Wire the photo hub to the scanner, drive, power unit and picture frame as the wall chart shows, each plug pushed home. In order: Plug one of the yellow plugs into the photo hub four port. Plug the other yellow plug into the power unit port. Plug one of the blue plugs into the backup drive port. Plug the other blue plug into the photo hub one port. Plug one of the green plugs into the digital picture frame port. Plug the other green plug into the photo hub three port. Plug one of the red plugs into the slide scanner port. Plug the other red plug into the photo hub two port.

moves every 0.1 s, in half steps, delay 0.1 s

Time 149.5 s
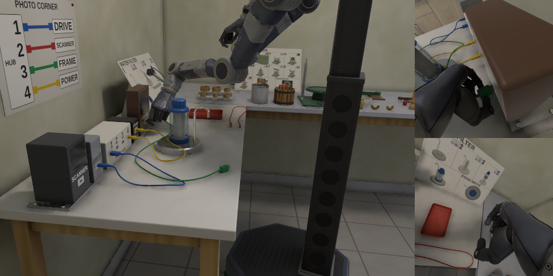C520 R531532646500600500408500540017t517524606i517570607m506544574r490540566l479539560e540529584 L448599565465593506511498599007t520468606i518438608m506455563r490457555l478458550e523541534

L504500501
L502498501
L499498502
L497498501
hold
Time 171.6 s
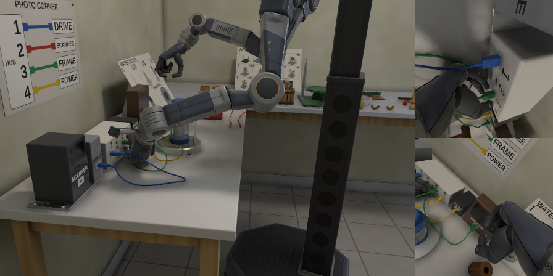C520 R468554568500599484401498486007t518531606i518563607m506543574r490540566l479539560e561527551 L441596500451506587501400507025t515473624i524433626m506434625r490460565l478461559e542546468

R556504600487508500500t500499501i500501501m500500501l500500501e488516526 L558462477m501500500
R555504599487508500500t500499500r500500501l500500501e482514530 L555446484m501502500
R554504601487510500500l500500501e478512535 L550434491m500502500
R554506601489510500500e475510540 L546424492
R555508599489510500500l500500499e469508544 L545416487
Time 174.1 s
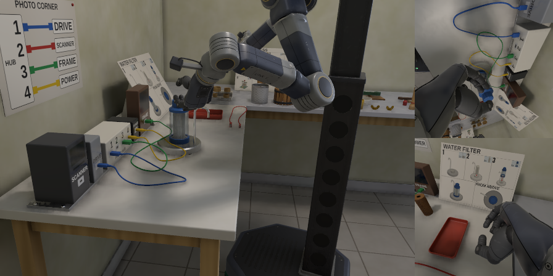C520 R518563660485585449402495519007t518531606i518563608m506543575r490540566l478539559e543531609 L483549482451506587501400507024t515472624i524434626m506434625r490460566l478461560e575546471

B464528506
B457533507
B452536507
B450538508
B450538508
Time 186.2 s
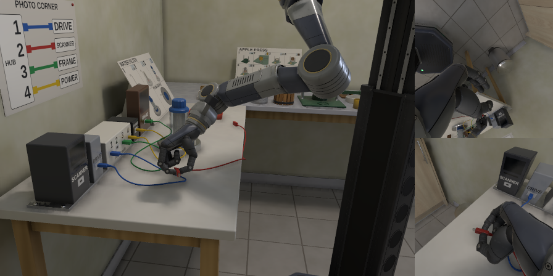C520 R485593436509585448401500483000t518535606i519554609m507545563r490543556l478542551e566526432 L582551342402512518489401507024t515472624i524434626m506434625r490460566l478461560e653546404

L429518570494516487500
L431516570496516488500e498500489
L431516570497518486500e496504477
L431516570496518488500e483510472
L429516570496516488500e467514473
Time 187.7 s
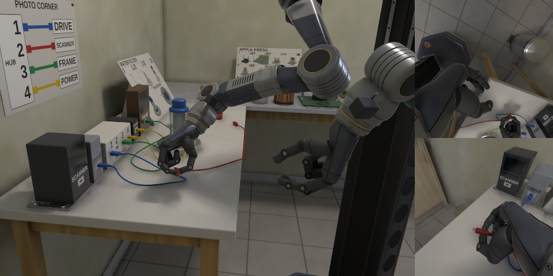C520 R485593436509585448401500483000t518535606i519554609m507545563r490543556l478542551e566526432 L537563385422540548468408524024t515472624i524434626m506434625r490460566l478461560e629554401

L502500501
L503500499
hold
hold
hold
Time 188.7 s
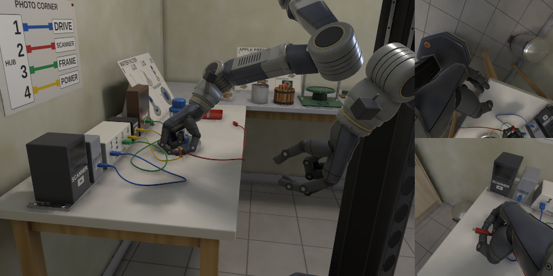C520 R487578436509585449400509497000t518535606i519554609m507545563r490543556l478542551e568515425 L538564384421540548469408524024t515472624i524434626m506434625r490460566l478461560e630554401

R516408504504526482500t501509496i501492495
R515408510503526482500t501510495i500491494
R516410515503524482500t501511495i501490494e501398481 L501498503
R517412517500522483500e500400487
R518412522500524483500t502511494e503404499
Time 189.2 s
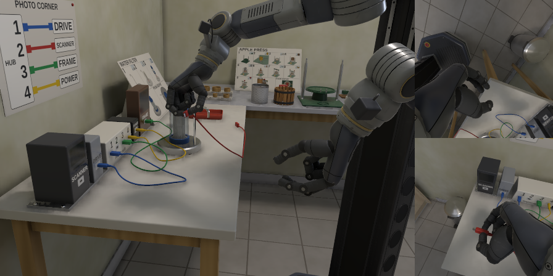C520 R491553438511585449406525521000t518536606i520554609m507545563r490543556l478542551e571488417 L538564384421540548468408524024t515472624i524434626m506434625r490460566l478461560e630554401

R519412524498524482500i501489493e505414504
R517412523498524482500e511454504
R516412525498524482500e507494503
R514412526496524482500e492502499
R514414526494524483500e477498500
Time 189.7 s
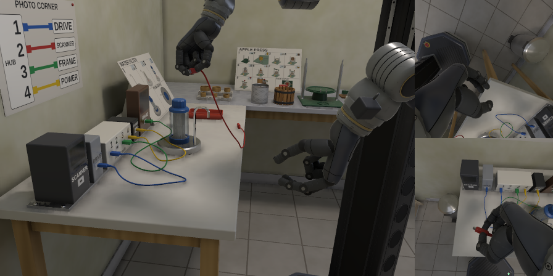C520 R496529444513583445418540542000t518535606i519554609m507545563r490543556l478542551e573472417 L538564385421540548469408524024t515472624i524434626m506434625r490460566l478461560e630554400

R512420526494522483500e468504494
R509450516e474508497
R504482506500502496500
Rt501509495i502491494
Rt500506497i501494496
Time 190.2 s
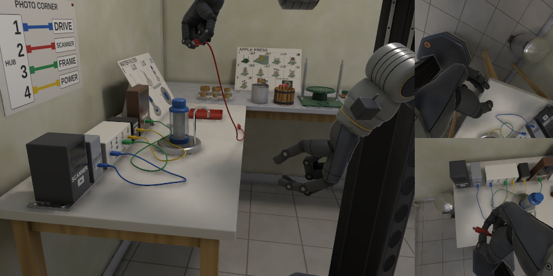C520 R498515448513580441429549551000t519535606i519554609m507545563r490543556l478542551e569473416 L537564385421540548468408524024t515472624i524434626m506434625r490460566l478461560e630554401

Rt500505498i501495497
hold
hold
hold
hold
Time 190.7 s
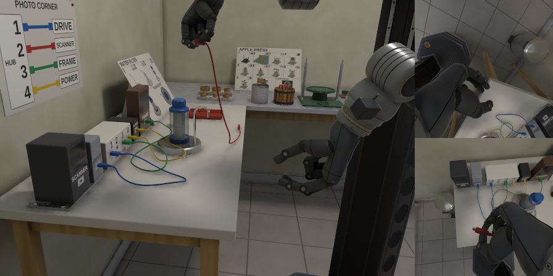C520 R498515448513580441429549550000t518535606i519554609m507545563r490543556l478542551e569473416 L538564384421540548468408524024t515472624i524434626m506434625r490460566l478461560e630554401

hold
hold
hold
hold
hold
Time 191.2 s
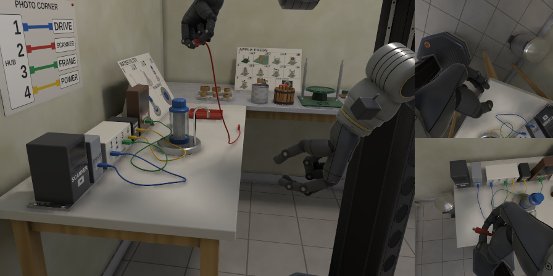C520 R498515448513580441429549550000t518535606i519554609m507545563r490543556l478542551e569473416 L538564384421540548468408524024t515472624i524434626m506434625r490460566l478461560e630554401

hold
hold
hold
hold
hold
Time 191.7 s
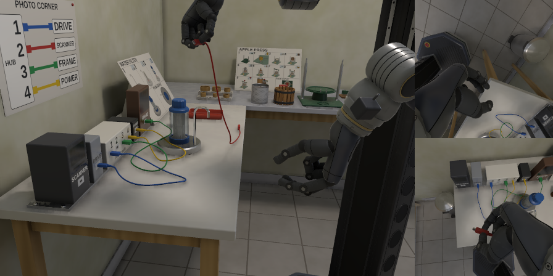C520 R498515448513580441429549550000t518535606i519554609m507545563r490543556l478542551e569473416 L538564384421540548468408524024t515472624i524434626m506434625r490460566l478461560e630554401

hold
hold
hold
hold
R477524481491518490500
R455550460482536480500
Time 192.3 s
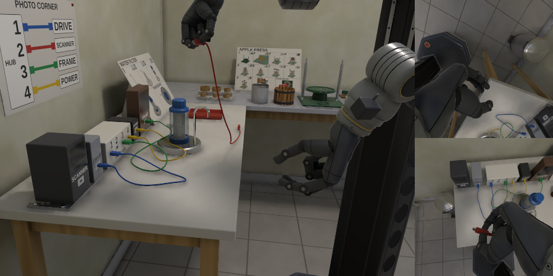C520 R497516447513579440430550551000t518535606i519554609m507545563r490543556l478542551e569473416 L538563384421540548468408524024t515472624i524434626m506434625r490460566l478461560e630554401

R447560454479542475500t501506497
R448560457479542475500t501507497i501493496
R450566468477542481500t502508496i502492495e454504502
R451572482473542486500t502509496i502491495
R453576489471542487500t501510495i502490494
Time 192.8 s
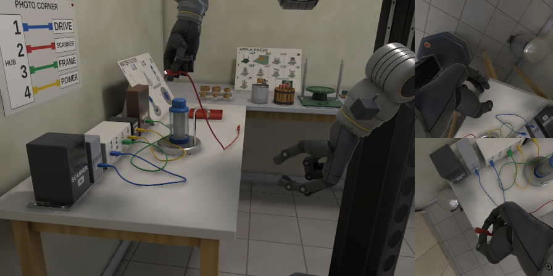C520 R482533435502563423465573559000t518535606i519554609m507545563r490543556l478542551e558475416 L537564384421540548468408524024t515472624i524434626m506434625r490460566l478461560e630554401

R453578493472542489500t501511494i501489493
R453580493472542489500
R454582491472542489500e445522516 L494500504
R454582491471542491500e447524516 L463500514
R455582494472542494500e450534520 L429502525500502500500
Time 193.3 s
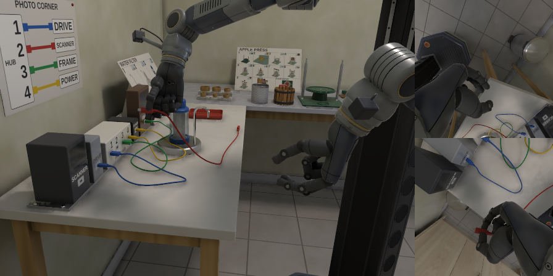C520 R468554431475541412495590544000t518536606i520554609m507545563r490543556l478542551e543481419 L536564385421540547468408524024t515472624i524434626m506434625r490460566l478461560e629554401

R455586496473538498500e456542520 L411504533500504500500
R455588496475536504500 L409502532500504500500
R456588497476536506500 L410502530500504500500
R459588495476536506500e483572523 L412502529
R457586495478534507500e501592526 L412502529500502500500
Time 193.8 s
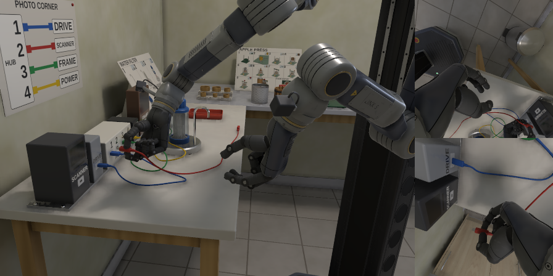C520 R454577429445519419506598519000t518536606i520554609m507545563r490543556l478542551e531493424 L511565393423539551469408525024t515472624i524434626m506434625r490460566l478461560e604553412

R455582496481530506500e503590531 L412500529500504500500
R448568502486522503500e481566540 L412500529
R442554506492512504500 L412502529499502502500
R443534509497506501500 L412502529499504502500
R452516508 L419502527
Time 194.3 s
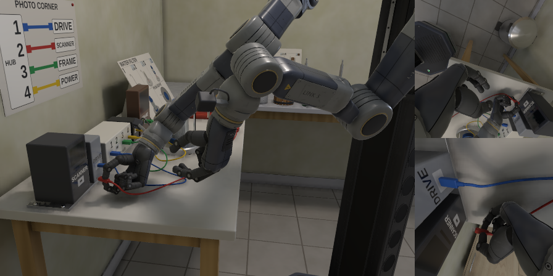C520 R439596429429506430505600504000t518536606i520554609m507545563r490543556l478542551e527512434 L486566401425539554471408526024t515472624i524434626m506434625r490460566l478461560e584544418

R473504505 L451500516
Rt500509495i500490494
Rt500506497i500493496 L504498500500500500500
Rt500505498i498494497
Ri496495497
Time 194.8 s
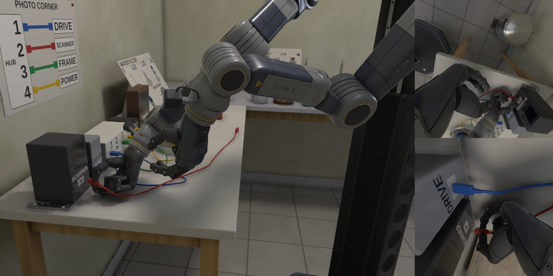C520 R434597430429506430505600504000t518535606i522553609m507545563r490543556l478542551e522514438 L477566404426539554471408527024t515472624i524434626m506434625r490460566l478461560e575539418

hold
Ri501494496
hold
R503498499
hold
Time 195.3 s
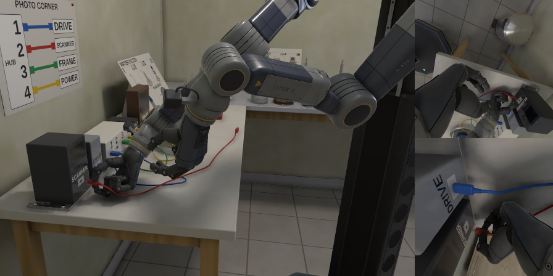C520 R433597430429507430505600504000t518535607i519554609m507545563r490543556l478542551e522514438 L477566404426539554471408527024t515472624i524434626m506434625r490460566l478461560e575539418

hold
L503500499
hold
R499498502501494498500t501507497i501493496
R494498504505484491500
R491498507509478488500
R490496509509476486500
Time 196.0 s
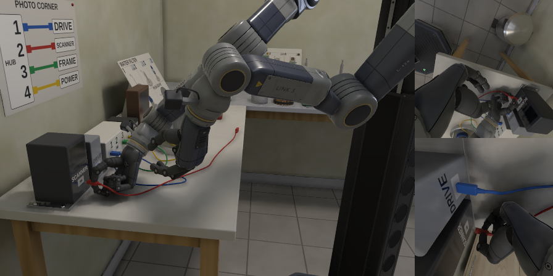C520 R433597430433510426508600506000t518535607i519554609m507545563r490543556l478542551e520514440 L477566403426539554471408527024t515472624i524434626m506434625r490460566l478461560e575539418

R495498509509480488500
hold
hold
hold
hold
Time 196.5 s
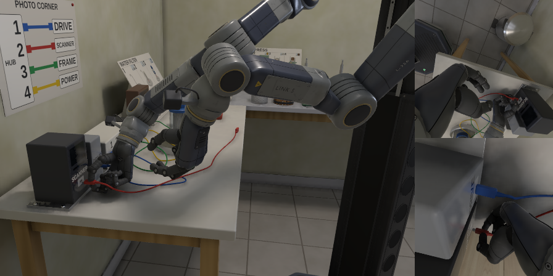C520 R432598431444519419514598513000t518535607i519554609m507545563r490543556l478542551e516514444 L477566403426539554471408527024t515472624i524434626m506434625r490460566l478461560e575539418

R502498501
R502498501499498502500
R501498503500498506500t501508496i502492495
R499498502500498506500
hold
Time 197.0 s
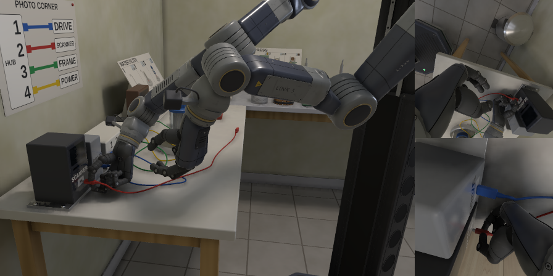C520 R431598431445517419511598513000t518535607i520554609m507545563r490543556l478542551e516514444 L477566403426539554471408527024t515472624i524434626m506434625r490460566l478461560e575539418

R498496499499500502500
R496496500
R493496502
R493496502
R491496501t502509496i500490494
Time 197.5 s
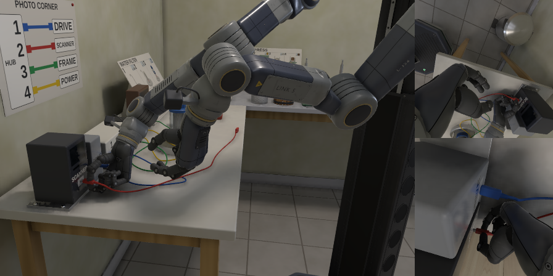C520 R430597431445516418510599513000t517536606i520554609m507545563r490543556l478542551e515515445 L477566403426539554471408527024t515472624i524434626m506434625r490460566l478461560e575539418

Rt503511495i501489493
Rt503512494i500487491
Rt503513494
Rt503515492i503485489
hold
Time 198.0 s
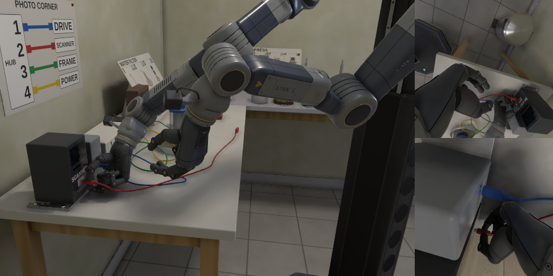C520 R430597431445516418510599513000t516536606i519554609m507545563r490543556l478542551e515515446 L477566403426539554471408527024t515472624i524434626m506434625r490460566l478461560e575539418

hold
R496494500498500499500t504517490i504483487
R495492502499500497500t504518489i504481486
R492490504500500496500
R488490504500500496500t504519489
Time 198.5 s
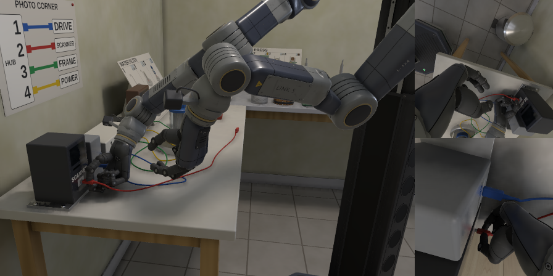C520 R430597431445517418512598513000t516536606i519554609m507545563r490543556l478542551e514515446 L477566403426539554471408527024t515472624i524434626m506434625r490460566l478461560e575539418

R486492503
R485492505500502500500
R488492504500502500500
R488492504
hold
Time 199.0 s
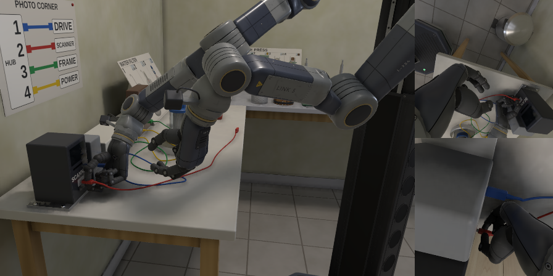C520 R428597431446518418515598512000t514537606i518555610m507545563r490543556l478542551e513515447 L477566403426539554471408526024t515472624i524434626m506434625r490460566l478461560e575539418

hold
hold
hold
R490494505500502504500
R485494505
hold
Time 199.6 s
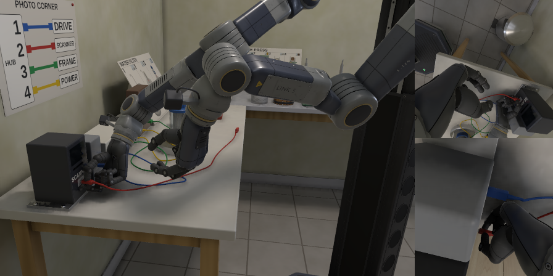C520 R428597431446518418514598512000t514537606i518555610m507545563r490543556l478542551e513515448 L477566403426539554471408526024t515472624i524434626m506434625r490460566l478461560e575539418

R485492505
Rt507517490i505480484
hold
R492492505
hold
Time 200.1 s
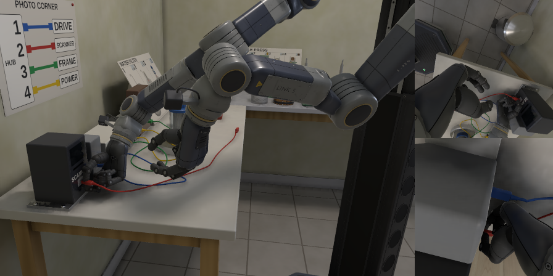C520 R427597431446518418513598512000t514537606i518555610m507545563r490543556l478542551e512515448 L477566403426539554471408526024t515472624i524434626m506434625r490460566l478461560e575539418

hold
hold
hold
hold
hold
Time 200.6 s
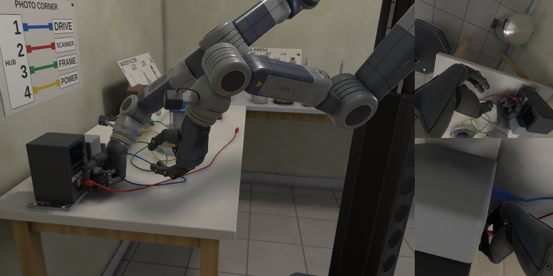C520 R427597431446518418513598512000t514537606i518555610m507545563r490543556l478542551e512515448 L477566403426539554471408526024t515472624i524434626m506434625r490460566l478461560e575539418

hold
hold
R491494507
R492494510
R491494512
hold
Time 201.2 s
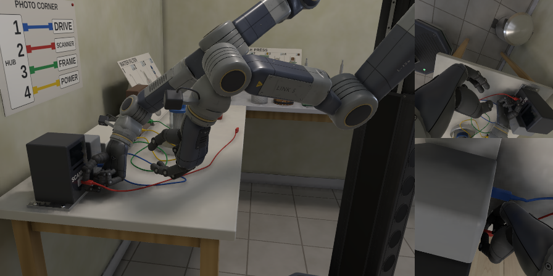C520 R427597431446518418513598512000t514537606i518555610m507545563r490543556l478542551e512515448 L477566403426539554471408526024t515472624i524434626m506434625r490460566l478461560e575539418

hold
R489494511
R488494510t507517490i505480483
R487494512
R485494511
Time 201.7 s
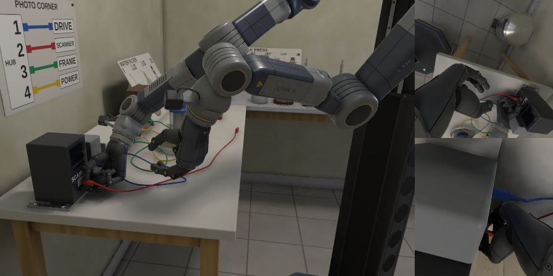C520 R427597431446518418513598512000t515537606i518555610m507545563r490543556l478542551e512515449 L477566403426539554471408526024t515472624i524434626m506434625r490460566l478461560e575539418

hold
hold
hold
R498496506501502503500t503509496i502488493
R504498501t499500500i500499500
R504498501501500503500t499498500i498502500
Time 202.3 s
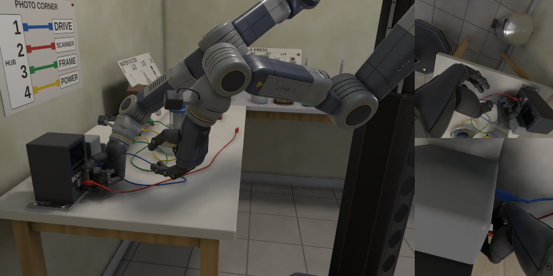C520 R427597432445517418513598512000t516537606i520555610m507545563r490543556l478542551e512515449 L477566403426539554471408526024t515472624i524434626m506434625r490460566l478461560e575539418

Rt499497500i497503500
R504496500499500502500t500496500i499504499 L504498501
R507496498t501495500i499506499m500499503r500499502l500499501
R514498497501500503500t502498500i500504498m500499506r500497503l501498505
R520498499t502501500m500500506r500498506l500499503e507494488
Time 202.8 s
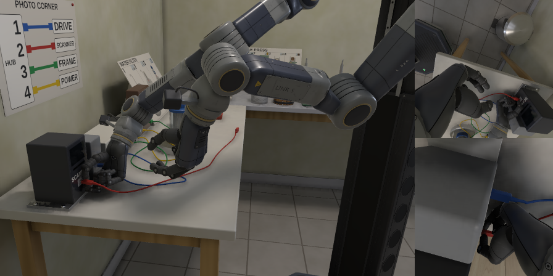C520 R427597432445517418511599512005t515532606i518560610m507544564r490543556l478542551e513515448 L477566404426539554471408527024t515472624i524434626m506434625r490460566l478461560e575539418

R523498500i500500499m500500506r500499504l501498504
R524496498t501501500m500500505l501498503
R524498498m500500502r500500502
R520498497499500502500i500499500m500500502r500500502l500500502
R513498500m500500502r500500502
